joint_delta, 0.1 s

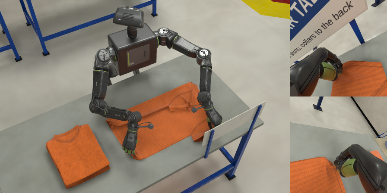R joints 53 29 -40 84 17 -98 64, 609 -286 53, 0 0 -100, 75 -66 0, 0, tips 14 45 121, 22 55 126, 4 53 125, -13 51 122, -28 53 109. L joints 90 28 -100 64 -119 57 -120, 692 206 70, 3 1 -100, -98 -21 -3, 0, tips 16 -43 122, 21 -56 125, 4 -54 124, -12 -52 122, -28 -53 109. Torso joints 352. Base. Camera 1519 -645 1721, -58 28 -77, 45 89 -1

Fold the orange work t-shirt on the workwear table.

R504530496524538516467500t500497501i500499500m500501500r500500500l500500500 L522525504548507522500500t501494498i500506498m500500499r500500500l500500500 B500500500
